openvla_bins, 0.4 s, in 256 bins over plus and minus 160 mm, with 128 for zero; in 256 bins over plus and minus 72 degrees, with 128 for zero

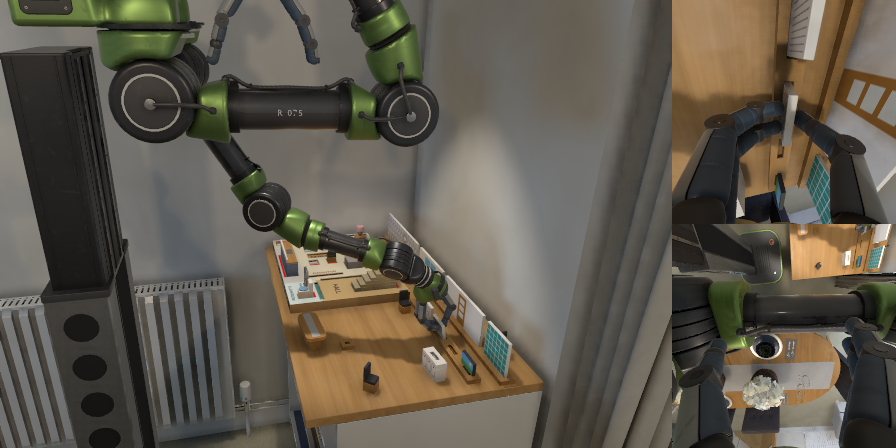R -107 -253 753, -1 93 37, 97 -8 21, 126, tips 0 -75 146, 12 74 147, -12 74 147. L 270 265 1342, 24 88 41, 94 -31 11, 9, tips 0 18 146, 12 -8 141, -12 -9 141. Base. Camera 1636, 1 -93 -37

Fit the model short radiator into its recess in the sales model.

128 128 128 128 128 128 255 128 128 128 128 128 128 128 128 128 128 128 128 128 128 128 0 128 128 128 128 134 124 128 135 124 128 128 128
